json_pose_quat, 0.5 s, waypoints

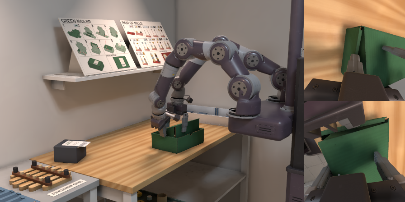R 495 41 107, 6 1 -100, 100 -1 6, 94. L 507 127 89, 22 -47 -85, -1 -88 48, 0. Base. Camera -600 1533 574, 63 -75 -18, -77 -64 0
{"right": {"position": [0.495, 0.041, 0.107], "rotation": [0.020, 0.709, 0.704, 0.025], "gripper": 0.094}, "left": {"position": [0.507, 0.127, 0.089], "rotation": [0.247, 0.963, 0.022, 0.109], "gripper": 0.000}, "base": [0.000, 0.000, 0.000]}

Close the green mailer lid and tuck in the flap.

{"right": {"position": [0.487, 0.042, 0.102], "rotation": [0.019, 0.709, 0.704, 0.022]}, "left": {"position": [0.505, 0.126, 0.077], "rotation": [0.239, 0.965, 0.021, 0.105]}, "base": [0.000, 0.000, -0.001]}
